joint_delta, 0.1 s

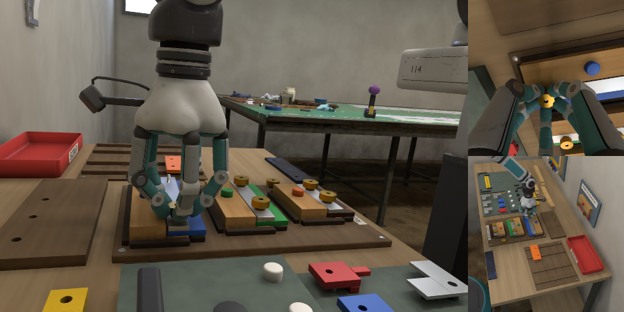R joints -14 51 88 0 41 168, 635 149 38, 0 0 -100, -89 -45 0, 20, tips 0 -18 146, 17 -6 146, 10 15 146, -11 15 146, -16 -6 146. Torso joints 782. Base. Camera 672 542 195, -24 -94 -23, -97 23 8

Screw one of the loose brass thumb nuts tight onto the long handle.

R500500498499502496501t500499500i501500500m500501500r500501500l500500499 B500500500
